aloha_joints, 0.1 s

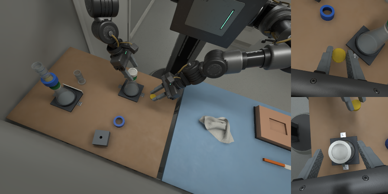R joints 111 51 -107 104 -62 32 -126, 509 -262 183, -5 50 -87, 99 11 0, 72. L joints 107 0 -119 97 -26 -13 -53, 559 -131 125, 35 -57 -74, -85 -52 0, 28. Torso joints 652. Camera 873 -138 685, -46 -5 -89, -32 94 12
[1.861, 0.008, -2.081, 1.688, -0.453, -0.226, -0.926, 0.26, 1.933, 0.899, -1.868, 1.807, -1.083, 0.561, -2.203, 0.65, 0.652]

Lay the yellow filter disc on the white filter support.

[1.976, 0.014, -2.020, 1.701, -0.499, -0.118, -0.885, 0.00, 1.970, 0.915, -1.870, 1.792, -1.118, 0.589, -2.215, 0.65, 0.652]
